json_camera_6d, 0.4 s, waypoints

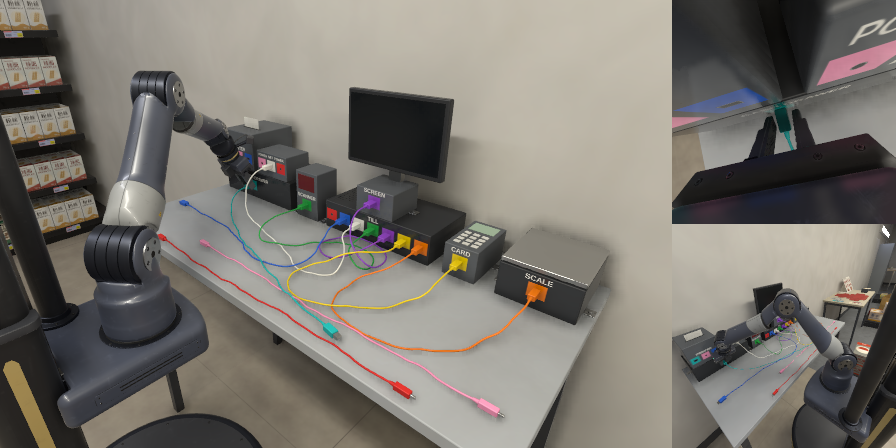R -300 -137 1424, 32 63 70, 74 29 -60, 26. Base. Camera 551, 0 -90 -44
{"arm": {"position": [-0.300, -0.137, 1.424], "rotation": [0.588, -0.715, 0.377, 0.743, 0.294, -0.601], "gripper": 0.026}, "base": [0.000, 0.000, 0.000]}

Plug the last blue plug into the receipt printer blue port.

{"arm": {"position": [-0.348, -0.168, 1.375], "rotation": [0.431, -0.764, 0.480, 0.871, 0.215, -0.441], "gripper": 0.026}, "base": [0.000, 0.000, 0.000]}
